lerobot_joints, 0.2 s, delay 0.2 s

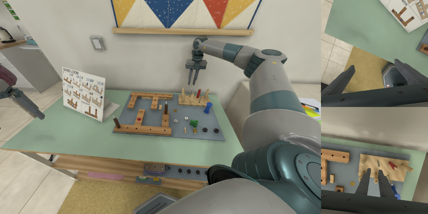R joints 102 60 -102 69 -83 90 -140, 645 -581 167, 0 1 -100, -54 -84 -1, 24. L joints 107 49 -96 92 102 -97 43, 632 335 252, 0 0 -100, 0 -100 0, 128. Torso joints 661. Base. Head -28 43. Camera 126 -39 592, 64 -34 -69, -47 -88 0
{"right_j1.pos": 102.2, "right_j2.pos": 60.4, "right_j3.pos": -102.4, "right_j4.pos": 68.9, "right_j5.pos": -83.2, "right_j6.pos": 90.5, "right_j7.pos": -139.5, "right_grip.pos": 19, "left_j1.pos": 107.3, "left_j2.pos": 48.8, "left_j3.pos": -95.8, "left_j4.pos": 91.7, "left_j5.pos": 101.6, "left_j6.pos": -96.8, "left_j7.pos": 43.1, "left_grip.pos": 100, "t1.pos": 661.4, "forward.pos": 0.0, "left.pos": 0.0, "turn_left.pos": 0.0, "pan.pos": -28.0, "tilt.pos": 43.3}

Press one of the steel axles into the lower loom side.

{"right_j1.pos": 99.4, "right_j2.pos": 60.8, "right_j3.pos": -102.4, "right_j4.pos": 66.4, "right_j5.pos": -84.0, "right_j6.pos": 87.7, "right_j7.pos": -142.3, "right_grip.pos": 19, "left_j1.pos": 107.3, "left_j2.pos": 48.8, "left_j3.pos": -95.8, "left_j4.pos": 91.7, "left_j5.pos": 101.6, "left_j6.pos": -96.9, "left_j7.pos": 43.1, "left_grip.pos": 100, "t1.pos": 661.4, "forward.pos": 0.0, "left.pos": 0.0, "turn_left.pos": 0.0, "pan.pos": -27.9, "tilt.pos": 43.3}
